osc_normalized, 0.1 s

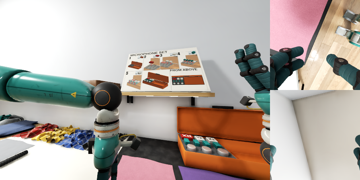R 487 -250 439, 8 -2 100, -15 99 4, 126, tips 0 -75 146, 12 74 147, -12 74 147. L 389 146 101, -1 0 -100, -94 -34 0, 37, tips 0 28 145, 12 -27 147, -12 -26 146. Base. Head 15 0. Camera 195 23 352, 97 26 0, 26 -97 0

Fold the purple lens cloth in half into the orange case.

[0.039, 0.021, 0.003, -0.062, 0.098, 0.203, -1.00, 0.000, 0.000, 0.000, 0.000, 0.000, 0.000, 0.000, 0.000, 0.000, 0.000, 0.000, 0.000, 0.000, 0.000, 0.000, 0.41, 0.000, 0.000, 0.000, 0.000, 0.000, 0.000, 0.000, 0.000, 0.000, 0.000, 0.000, 0.000, 0.000, 0.000]
